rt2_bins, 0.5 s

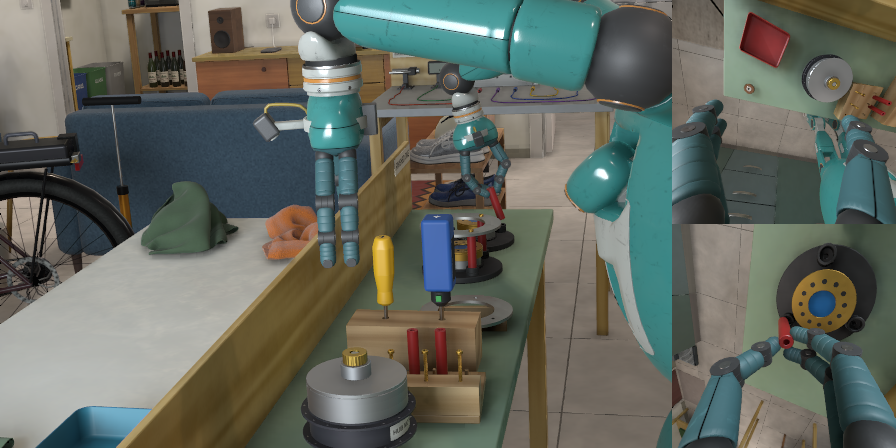R 263 -686 104, -25 3 -97, 96 12 -25, 4, tips 0 -11 146, 12 14 147, -12 6 143. L 477 402 330, -1 0 -100, 0 -100 0, 126, tips 0 75 145, 12 -74 147, -12 -74 147. Base. Camera 385 1495 637, 9 -96 -26, -100 -7 -7

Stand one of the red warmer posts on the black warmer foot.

0 130 127 121 129 130 127 255 128 128 128 128 128 128 128 128 128 128 128 128 128 128 128 0 128 128 128 128 128 128 128 128 128 128 128 128
